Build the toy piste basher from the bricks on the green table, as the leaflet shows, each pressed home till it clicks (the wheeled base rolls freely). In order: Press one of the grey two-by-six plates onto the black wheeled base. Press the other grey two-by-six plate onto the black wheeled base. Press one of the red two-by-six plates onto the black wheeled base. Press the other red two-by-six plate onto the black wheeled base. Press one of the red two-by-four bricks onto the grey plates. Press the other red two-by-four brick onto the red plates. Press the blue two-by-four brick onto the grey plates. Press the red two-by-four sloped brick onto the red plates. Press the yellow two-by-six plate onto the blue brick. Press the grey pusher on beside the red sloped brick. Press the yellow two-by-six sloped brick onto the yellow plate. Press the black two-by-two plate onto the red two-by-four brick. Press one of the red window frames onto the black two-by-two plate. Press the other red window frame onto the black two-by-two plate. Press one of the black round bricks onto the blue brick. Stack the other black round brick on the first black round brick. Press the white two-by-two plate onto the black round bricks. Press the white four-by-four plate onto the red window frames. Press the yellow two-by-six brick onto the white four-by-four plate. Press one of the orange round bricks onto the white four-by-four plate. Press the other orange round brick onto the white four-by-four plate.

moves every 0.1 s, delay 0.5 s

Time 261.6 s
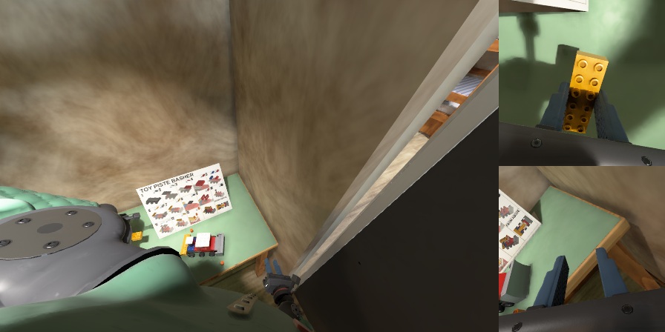C545 R524712309481539590589545499034e607670158 L362702327500600500521500402030e316538284 E525545

L560489495500502500500e505523532
L560491500500502500500e508527540
L561493502500503500500
L562495508500504500500
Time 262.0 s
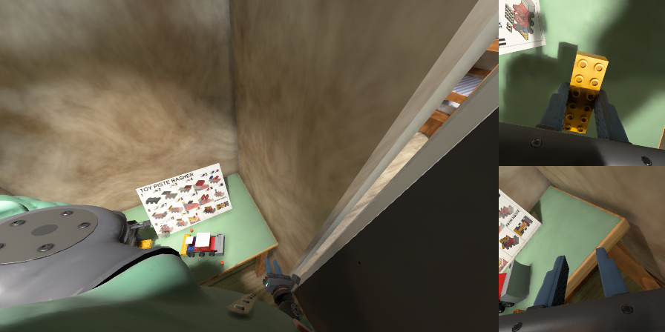C545 R524712309481539590589545499034e607670158 L381695318500600501517501401030e315539282 E525545

L559497512500504500500
L554502518500504500500
L547508521500504500500
L531516518500503499500
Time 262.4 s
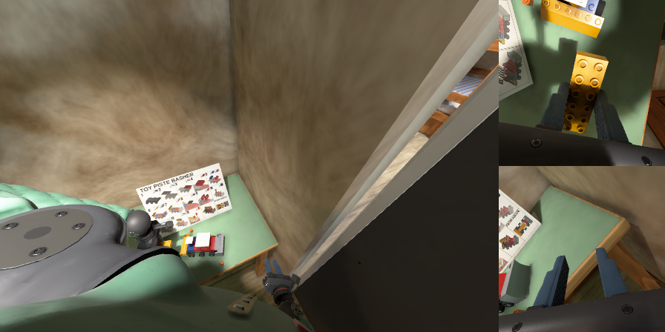C545 R524712309481539590589545499034e607670158 L406692317500600500513500401030e317548295 E525545

L518521512500502499500
L507515505
hold
hold
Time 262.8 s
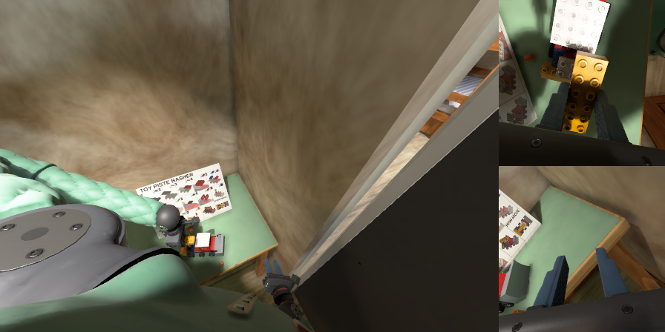C545 R524712308481539590589545499034e606670157 L432693324500600500507500400030e330565325 E525545

hold
L500501499501500501500
L500503500
L501503499
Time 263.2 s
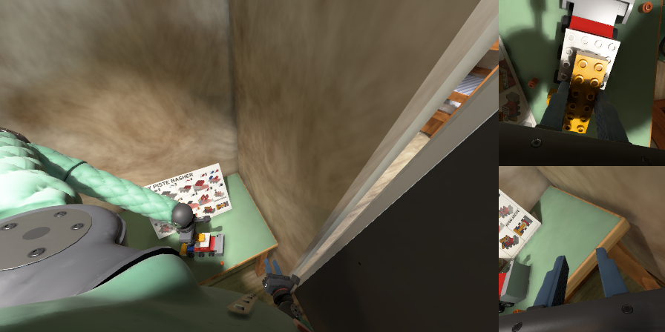C545 R523712308481539590589545499034e606670157 L436699327500600500505500400030e335570333 E525545

L501502498
L501502498
L502502499
L502501500
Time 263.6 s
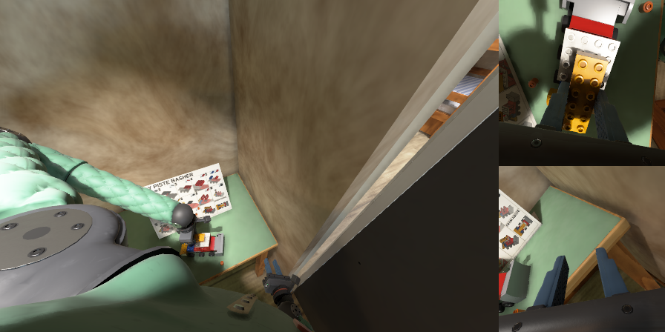C545 R524712308481539590589545499034e606670158 L436700327500600500505500400030e336570333 E525545

hold
L500500501
L499501501
L499501500
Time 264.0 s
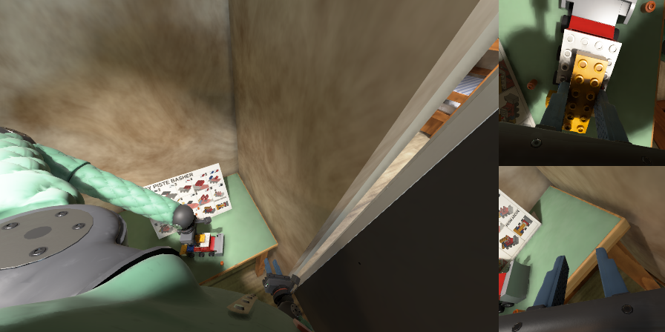C545 R523712308481539590589545499034e606670157 L437701327500600500505500400030e337571335 E525545

L500501499
hold
hold
hold
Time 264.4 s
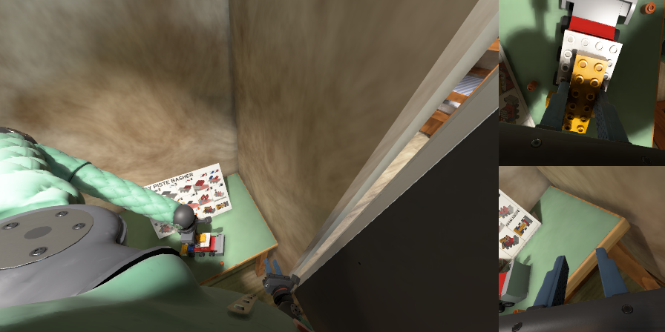C545 R523712308481539590589545499034e606670158 L437701328500600500505500400030e337571335 E525545

L500499499
L500497499
hold
L501497498
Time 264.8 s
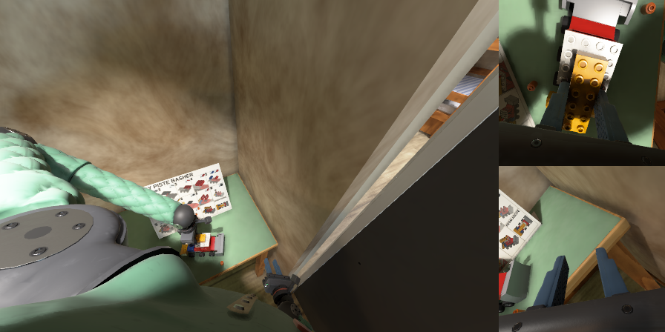C545 R523712308481539590589545499034e606670158 L437701328500600500505500400030e337571335 E525545

hold
L501499498
L501501498
L500501499
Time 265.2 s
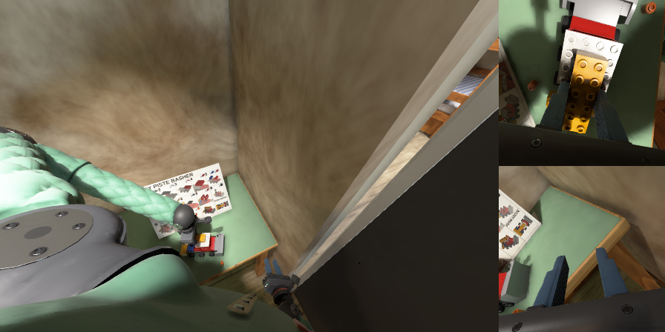C545 R523712308481539590589545499034e606670157 L437701328500600500505500400030e337571335 E525545

L500501500
hold
L500501501
hold
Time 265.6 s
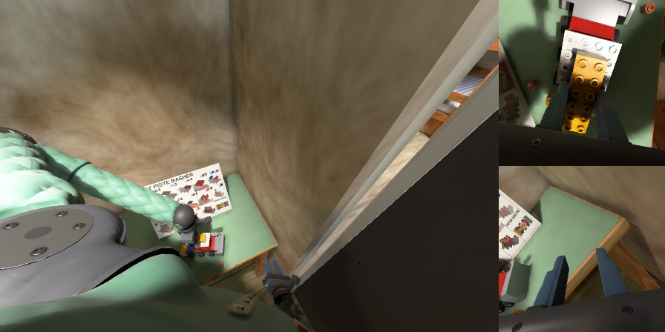C545 R523712308481539590589545499034e606670157 L437701327500600500505500400030e337571335 E525545

hold
L500501499
hold
hold
